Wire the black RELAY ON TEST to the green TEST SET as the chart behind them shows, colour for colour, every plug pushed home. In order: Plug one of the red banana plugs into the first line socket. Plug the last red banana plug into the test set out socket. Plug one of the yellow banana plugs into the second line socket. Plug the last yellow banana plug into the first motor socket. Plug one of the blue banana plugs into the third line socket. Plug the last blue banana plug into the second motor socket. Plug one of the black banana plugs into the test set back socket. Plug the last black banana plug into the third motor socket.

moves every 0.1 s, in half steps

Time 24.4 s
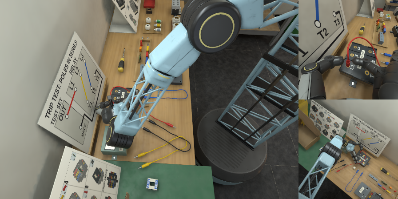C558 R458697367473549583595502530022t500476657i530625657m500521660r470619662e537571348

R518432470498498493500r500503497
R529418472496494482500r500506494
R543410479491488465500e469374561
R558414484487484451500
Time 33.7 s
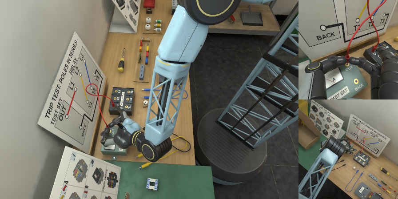C558 R459693332428552546554500584005t500483658i530594677m500511661r470594677e532556352

R500512500497500497500t500508495m500486492
R500514500m500487492
R500514500
R500514500
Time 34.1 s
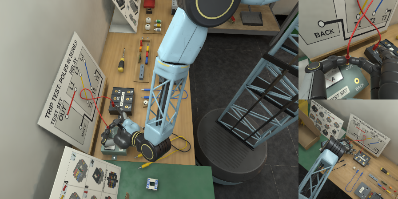C558 R459695332428552545554501584005t500483658i530594677m500511661r470594677e533558352

R500516500t500510494m500484490r500500499
R500514500t500511493m500482488
Rt500513492m500479486
Rt500514491m500477484r500501500
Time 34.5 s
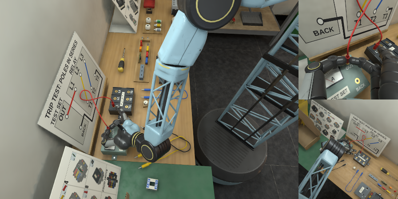C558 R459697332428552545554501584005t500483658i530594677m500511661r470595676e533560352

Rt500516490m500475483
Rt500517489m500474481
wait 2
R502502501t500509495m500486492
R502500501t500499500m500499500
R500500500m500501500
Rt500499500
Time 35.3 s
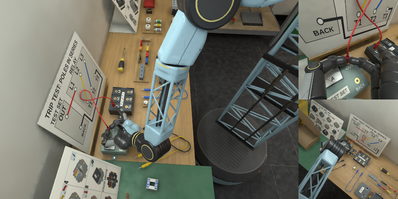C558 R459697332428553545554501584005t500483658i530594677m500511661r470595676e533559352

Rt500499500m500502500
R500498500t500498500m500502500
R500492500t500497500m500503500
R499486502t500498500i500509496m500504500r500509496
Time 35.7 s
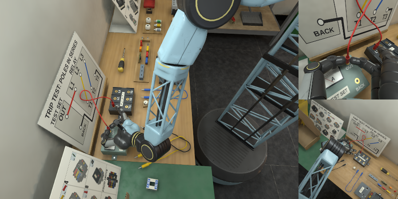C558 R459696332428553545554501584010t500481658i530595677m500514661r470595676e533559352

R497484501t500500499i500517491m500502500r500517491
R493484502i500523486m500501499r500519489
R491488501t500502500i500519487r500515490
R493494502i500512491r500512491
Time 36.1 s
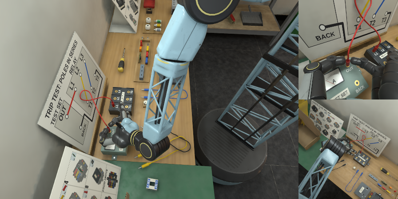C558 R457693333428553545554501584011t500481658i530619662m500516660r470615665e532556353

Ri500507494r500510492
Ri500504496r500507494
R500500500i500503497
Ri500504496r500502498
Rt500502500i500504496m500498500
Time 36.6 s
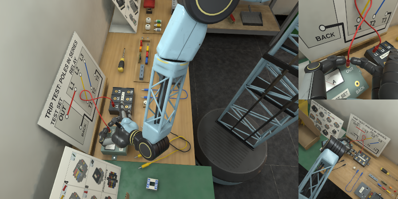C558 R457693333428553545554501584009t500483658i530621660m500515660r470622659e532556353

Rt500501499m500498499
Rt500505497i500501499m500492496r500499500
Rt500502500i500504496m500498500r500502498
Rt500503499i500503497m500495498r500502498
Rt500507496i500500499m500489494r500500499
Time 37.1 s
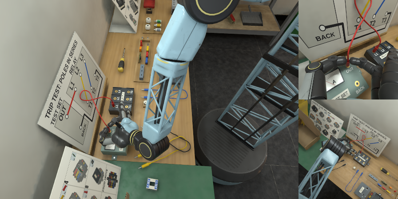C558 R457693333428553545554501584005t500484658i530619662m500513659r470620661e532556353

R500502500t500508495i500496503m500486492r500495504
Ri500494504m500487492r500493505
R500504500t500508496i500495503m500487494r500495504
R500508500t500507496i500498502m500488494r500497502
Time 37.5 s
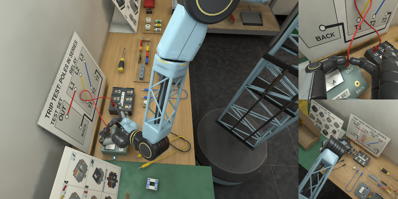C558 R457693333428553545554501584005t500484658i530608670m500513659r470609669e532556353

R500514500i500501499m500489494r500499500
R500516500t500506497i500502499m500491495
R503518499t500505498m500492496r500497502
R503520499t500504499i500497502m500493497r500493504
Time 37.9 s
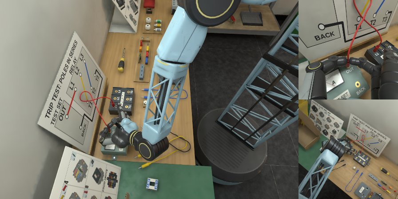C558 R457694333428552546554501584002t500486657i530609670m500511659r470608670e533558353

R503522499i500498501
R503516499m500494498r500496502
Rt500503499i500499500m500495498r500497501
Ri500497502r500497501
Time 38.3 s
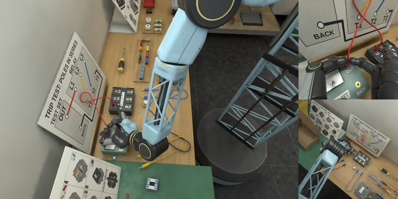C558 R457695333428552545554501584002t500486657i530605671m500512659r470600674e533559353

Ri500496502r500496502
Rt500502499i500496502r500496502
Ri500499500
Rt500503499i500498501
Ri500497501r500498500
Rr500499500
R503510499t500500499i500504497m500498499r500507496
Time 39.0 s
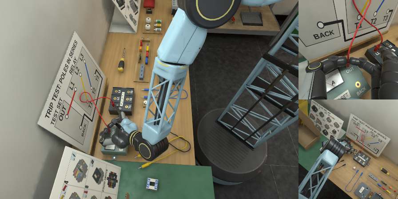C558 R457695333428552545554501584002t500486657i530599675m500512659r470595676e533559353

R503508499t500495501i500516490m500505501r500520489
R503504499t500491501i500521487m500510501r500522487
R501500498t500491502i500519487m500510502r500520486
R498496499t500492501i500512490m500507501r500513490
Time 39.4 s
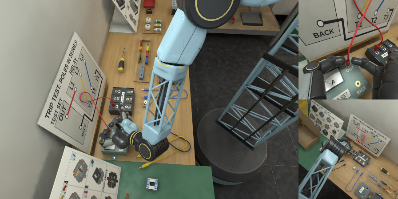C558 R457696333428553545554501584017t500479657i530619662m500519660r470617664e533559353

Rt500497500i500505495m500503500r500508493
R500498500t500499500i500504496m500501500
hold
Ri500505496
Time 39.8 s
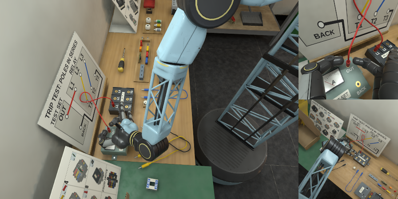C558 R457695333428553545554501584023t500476658i530621660m500522660r470624657e533558353

Ri500505496
R503498499
R514488490i500501499
R529476478
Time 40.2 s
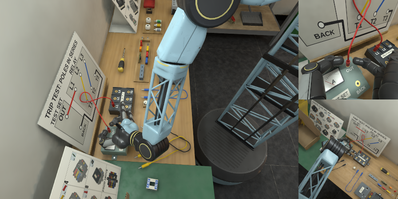C558 R458695332428553545554501584023t500476658i530624658m500522660r470624657e533557352

R536468462e499476485
R536464451e501476479
R534456444508492496500e501466471
R532448443513480492500
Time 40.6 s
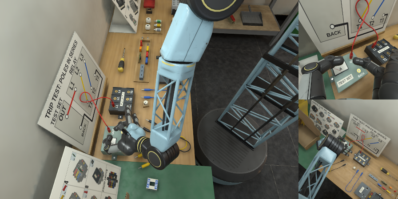C558 R465687323428553544552499586023t500476658i530623658m500522660r470625657e532551348

R527440456523462487500
R523442476533448484500
R520452492538442481500
R520468496540442482500
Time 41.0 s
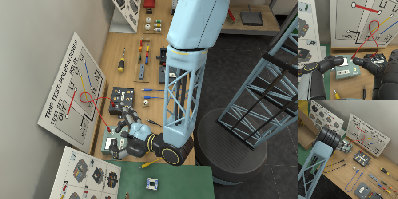C558 R470676317421553530520476595023t500476658i530623658m500522660r470625657e532534344

R520478498542442482500
R520484498542442482500
R518486498541442484500
R520490496542442487500e511454480
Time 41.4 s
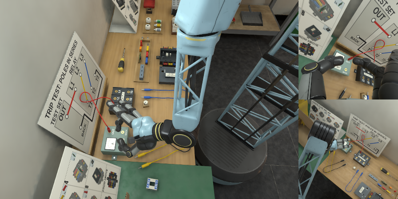C558 R474672316418556512477449583023t500476658i530623658m500522660r470625657e534522340

R522494497544442489500i500502498
R522494497544442489500
R520494496545442492500
R521496494544442494500
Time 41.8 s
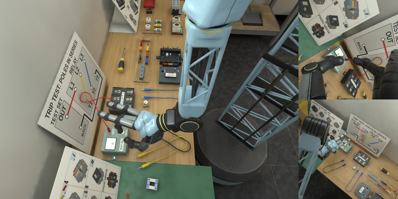C558 R478671315420560496445430546023t500476658i530623659m500522660r470625657e538514333

R523498495546442496500
R523498495545444498500
R523500495545444498500
R521500494544442500500
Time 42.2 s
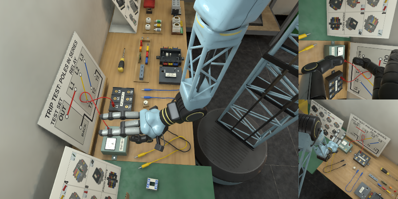C558 R483671313426565485435424496023t500476658i530623659m500522660r470625657e542510324

R521500494546442503500
R523502495546442503500
R521504494543442504500
R523508495543442504500
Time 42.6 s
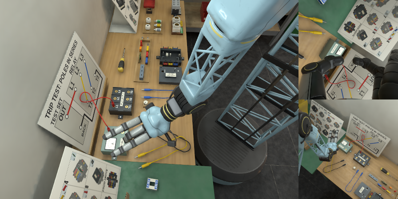C558 R487671312432570476449432446023t500476658i530623659m500522660r470625657e548509313

R522512497543442504500
R521514494542440506500
R521520494542440508500
R520526492540440507500
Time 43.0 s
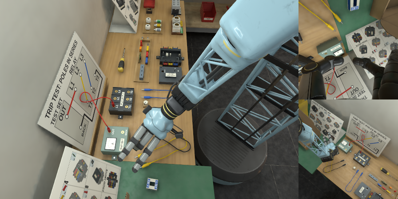C558 R492674311441575471483453413023t500476658i530623659m500522660r470625657e554512303

R519538494539442505500
R516548495536446506500
R514560496528456503500
R510568497521468501500
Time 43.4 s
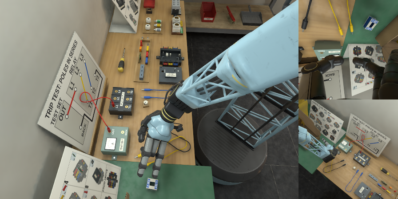C558 R496684310450581469520476405023t500476658i530623659m500522660r470625657e559523293

R507570498516476501500
R506570500512480502500
R507560498510482501500
R504548499508486501500
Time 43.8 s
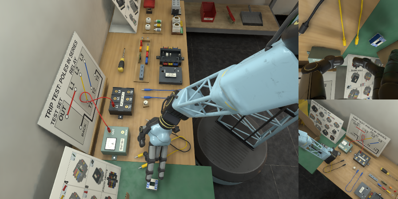C558 R497698309454584470536486408023t500476658i530623659m500522660r470625657e561537291

R503526499
R500510500
hold
hold
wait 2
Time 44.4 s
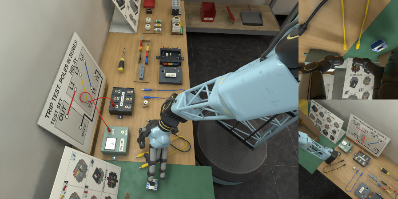C558 R497701309455584470538488408023t500476658i530623659m500522660r470625657e561540290

hold
R501524504
R499550508500498500500
R499558510
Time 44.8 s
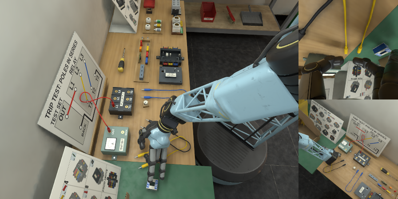C558 R497708310455584470539488409023t500476658i530623659m500522660r470625657e561545291

R498548506
R499538502
R501530503
R499516502
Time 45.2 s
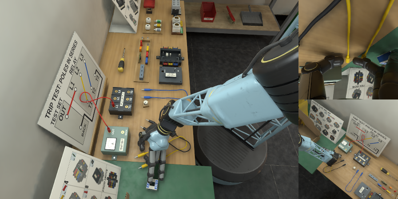C558 R497715311455584470539488409023t500476658i530623659m500522660r470625657e560553293

hold
hold
Rt500501501i500502498m500498500
R498500499t500504500m500495500
Rm500495500
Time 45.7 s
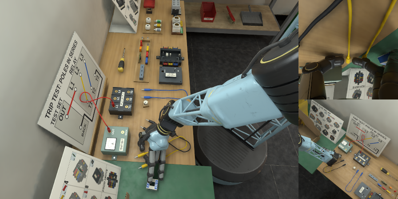C558 R496715311455584470539488409018t500478658i530622659m500519660r470625657e560553293

Rt500504500m500495500
Rt500503500m500495500
Rt500503500m500495500
Rt500503500m500495500
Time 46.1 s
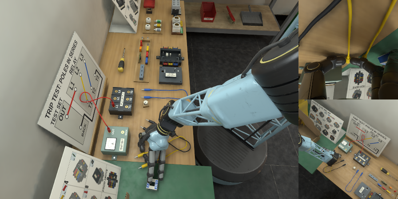C558 R496715311455584470539488409009t500482658i530622659m500514660r470625657e560553293

Rt500504500m500495500
Rt500504500m500498500
Rt500500499m500499499
R498498499t500502498i500501499m500494496r500498502
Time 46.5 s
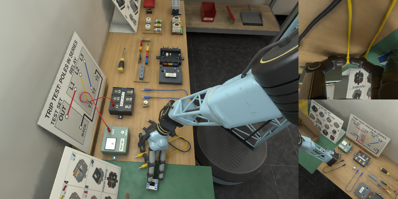C558 R496715311455584470539488409005t500483658i530622659m500512661r470625657e560553293

R498490499t500507495i500498501m500486491r500496504
R500474500t500513492i500495504m500479486r500493506
R504454499499504496500t500514491i500493505m500477485r500492506
R506436500498506489500t500510493i500493505m500482489r500492506
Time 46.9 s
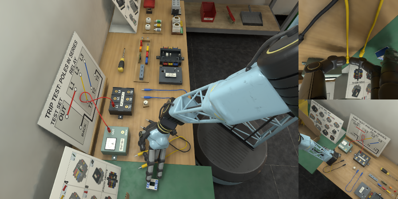C558 R497709311456585470537487408005t500483658i530611668m500511660r470617663e560548293

R508412503495510484500t500507495i500494504m500487492r500492506e494406498
R509394505494512479500t500509494m500485490r500492505
R515382501495514477500t500511493m500482489r500492505e543410455
R511376504494516475500t500512492m500480487r500492505e567430434
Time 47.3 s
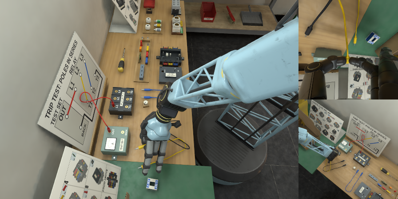C558 R499687312466589470527478406005t500483658i530603673m500511660r470607669e561528291

R516378501494516473500t500514491m500478485r500492505e574444432
R512376502496518473500t500515490m500476483r500492505e542410476
R509378505496520473500r500492504e518384510
R506376506497520472500t500517490m500474483r500494503e506370532
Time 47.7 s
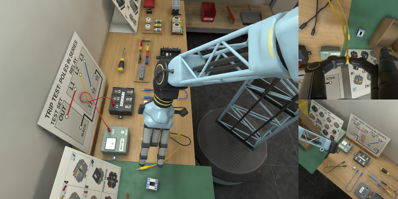C558 R502662312477593470510472405005t500483658i530603673m500511660r470598675e571511284

R509376503500522468500
R510376501503524467500
R509378503503524465500e526406522
R509380505504524463500e530430510
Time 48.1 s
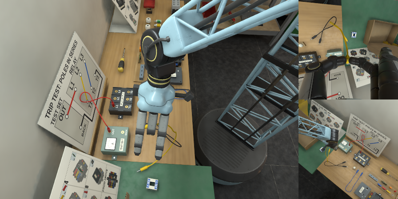C558 R505637312493596473488473405004t500483659i530603673m500511661r470596676e575488290

R508380503506526464500
R508380503506526464500
R508378503507526462500
R509378505507528462500
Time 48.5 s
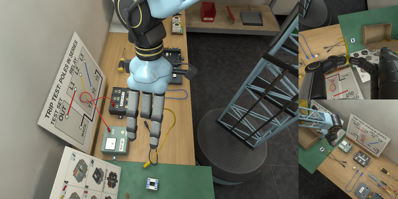C558 R507613313512596476465482408004t500483659i530603673m500511661r470596676e581476292

R508378503505528461500e505456529
R508382503504526463500e499458535
R507394504505522468500
R505412504503518472500
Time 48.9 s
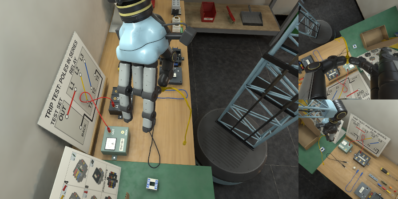C558 R509590314529593475446494416004t500483659i530603673m500511661r470596676e582468297

R504438501503514480500
R502458501501510485500
R502478501
R502492501499502496500t500514490m500478485r500497501
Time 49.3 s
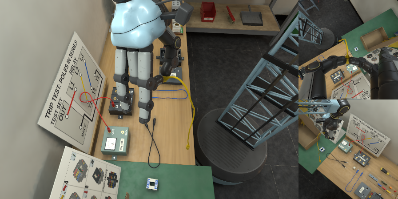C558 R509582314535590474441499419004t500483659i530603673m500511661r470596676e582466299

Rt500511493i500502498m500483490r500495502
Rt500508494m500487492
Ri500504497r500499500
Rr500501499
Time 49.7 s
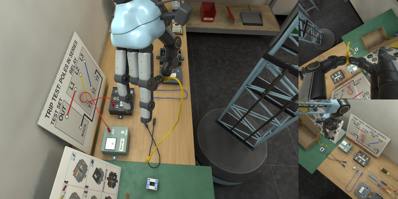C558 R510583314535590474441500419005t500483659i530600675m500511661r470591678e582466299

hold
hold
hold
Ri500508495r500502500
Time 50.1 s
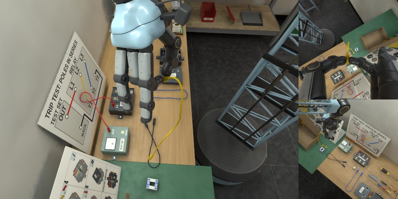C558 R510583314535590474441500419005t500483658i530600675m500511661r470593677e582466299

hold
hold
hold
hold
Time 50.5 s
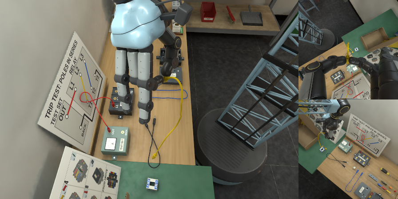C558 R510583314535590474441500419005t500483658i530604673m500511661r470595677e582466299

hold
hold
hold
hold
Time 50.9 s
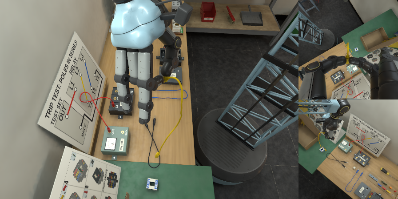C558 R510583314535590474441500419005t500483658i530604673m500511661r470595677e582466299

hold
hold
hold
hold
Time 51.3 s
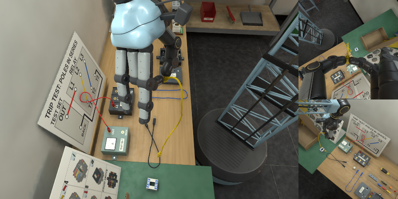C558 R510583314535590474441500419005t500483658i530604673m500511661r470595677e582466299

hold
hold
hold
hold
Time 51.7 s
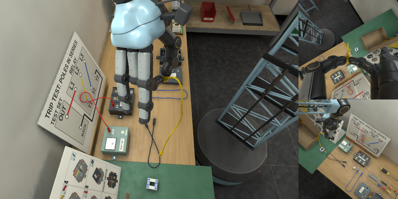C558 R510583314535590474441500419005t500483658i530604673m500511661r470595677e582466299

hold
hold
hold
hold
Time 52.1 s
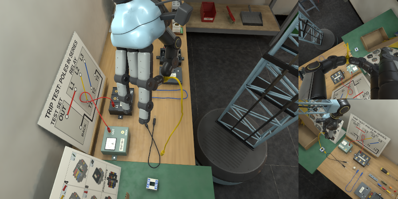C558 R510583314535590474441500419005t500483658i530604673m500511661r470595677e582466299

hold
hold
hold
hold
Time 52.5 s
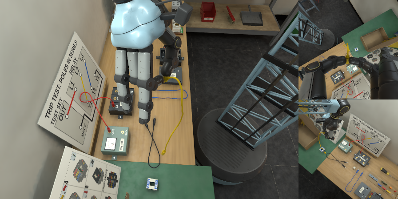C558 R510583314535590474441500419005t500483658i530604673m500511661r470595677e582466299

hold
hold
hold
hold
